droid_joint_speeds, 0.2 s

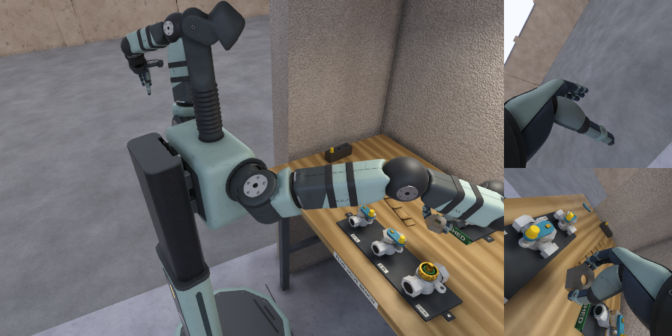R joints 117 40 -14 50 -74 -59 -56, 511 -404 123, 5 3 -100, 18 98 3, 47, tips 12 6 105, 20 64 105, 5 66 105, -8 36 47. L joints 167 10 -115 111 -43 -23 -7, 74 629 320, 0 3 -100, -31 -95 -3, 81, tips 13 10 103, 18 -89 104, 3 -89 105, -11 -90 102. Torso joints 720. Base. Camera -239 -703 810, 41 70 -58, 84 -54 -7

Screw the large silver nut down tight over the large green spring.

[0.11, 0.54, 0.95, 0.06, 0.43, -1.63, -1.07, 0.60, 0.000, 0.000, 0.000, 0.000, 0.000, 0.000, 0.000, 0.000, 0.000, 0.000, 0.000, 0.000, 0.00, -0.01, 0.00, -0.02, 0.00, -0.02, 0.01, 0.00, 0.000, 0.000, 0.000, 0.000, 0.000, 0.000, 0.000, 0.000, 0.000, 0.000, 0.000, 0.000, -0.007, 0.000, 0.000, 0.00]
